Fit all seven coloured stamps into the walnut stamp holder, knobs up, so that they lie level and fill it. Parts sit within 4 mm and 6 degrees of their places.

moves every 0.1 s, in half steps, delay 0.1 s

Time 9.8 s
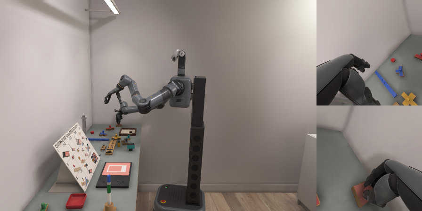C512 R403668833500600500451500587005t517537622i525559624m506559624r487541560e506612818 L409596728500600500599500485096t517513622i529394623m506393625r482393621e476585653

Rt502516494i499491497m500492496r500501498
R500498500t502515495i499492497
R500484500r500501499
R501470497m500493497r500501499
R509460485500496500500t502515495r500501499
R518456469500494500500
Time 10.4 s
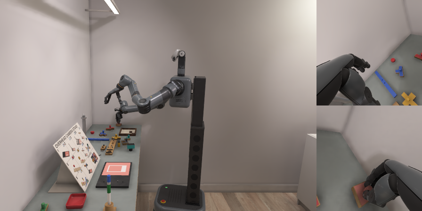C512 R403665833500600500451500587006t517536623i525559624m506559624r487542557e506612818 L409596728500600500599500485096t517513622i529394623m506393625r482393621e476585653

R528462446502494499500
R539474426502494499500t501514495e529522491
R546486412500492500500e533526486
R549492409500492500500e533526480
R547498410499492498500e525518488
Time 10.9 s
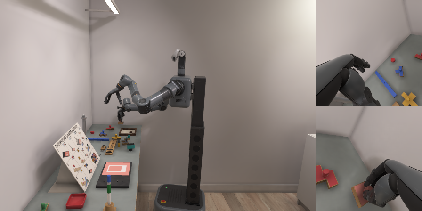C512 R411656817500600501445499584006t517536623i525559624m506559624r486543557e513618817 L409596728500600500599500485096t517513622i529394623m506393625r482393621e476585653

R542502418499492498500e519510499
R536508434499494498500e516508496
R527510450499496498500
R517512467500496500500
R507512484
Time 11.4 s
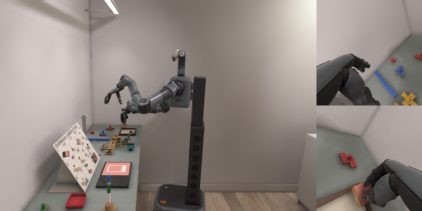C512 R422657797500600501440500580006t517536623i525559624m506559624r486543557e519621814 L409596728500600500599500485096t517513622i529394623m506393625r482393621e476585653

R502508495
R500504500497500499500
hold
hold
R501502502
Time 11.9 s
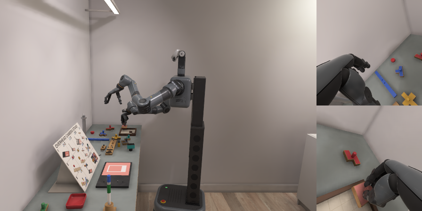C512 R423659795500600500439500580006t517536623i525559624m506559624r486543557e520622813 L409596728500600500599500485096t517513622i529394623m506393625r482393621e476585653

R501508502
R501512502502502499500
R500512500
R500514500
R500516500
